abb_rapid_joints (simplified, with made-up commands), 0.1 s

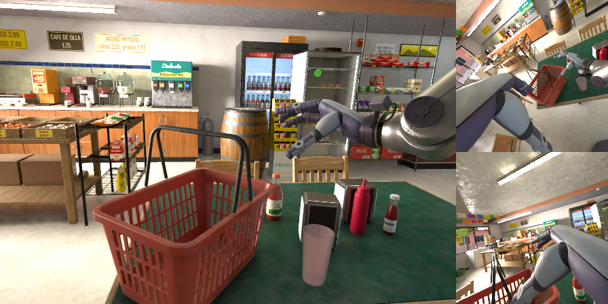R joints -21 24 126 10 -52 23, 593 -79 1071, 63 64 -44, 76 -40 51, 106, tips 16 -12 136, 28 115 137, 6 116 138, -18 116 134. L joints -67 -1 90 -42 91 59, 304 104 1281, 0 0 -100, -100 0 0, 106, tips 17 12 136, 28 -115 137, 6 -116 138, -18 -116 134. Camera 147 320 1165, 84 -48 -24, -49 -87 2
T_ROB_R: MoveAbsJ [-21.1,23.8,125.5,9.5,-51.8,23.2], v10, fine, tool0;
T_ROB_R: g_MoveTo 105.6;
T_ROB_R: Set_thumb [16.4,-12.2,135.7];
T_ROB_R: Set_index [28.4,114.8,137.3];
T_ROB_R: Set_middle [5.5,115.8,137.8];
T_ROB_R: Set_ring [-17.6,115.9,133.9];
T_ROB_L: MoveAbsJ [-66.7,-1.2,90.2,-41.5,91.5,58.9], v10, fine, tool0;
T_ROB_L: g_MoveTo 105.6;
T_ROB_L: Set_thumb [16.5,12.1,135.8];
T_ROB_L: Set_index [28.4,-114.9,137.3];
T_ROB_L: Set_middle [5.5,-115.6,137.8];
T_ROB_L: Set_ring [-17.6,-116.0,133.8];

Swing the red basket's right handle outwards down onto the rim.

T_ROB_R: MoveAbsJ [-23.6,31.5,124.3,15.4,-65.5,21.0], v400, fine, tool0;
T_ROB_R: Set_thumb [16.4,-12.1,135.7];
T_ROB_R: Set_index [28.4,114.7,137.3];
T_ROB_R: Set_middle [5.5,115.7,137.9];
T_ROB_R: Set_ring [-17.6,115.8,133.9];
T_ROB_L: MoveAbsJ [-66.6,-1.2,90.2,-41.5,91.5,58.9], v10, fine, tool0;
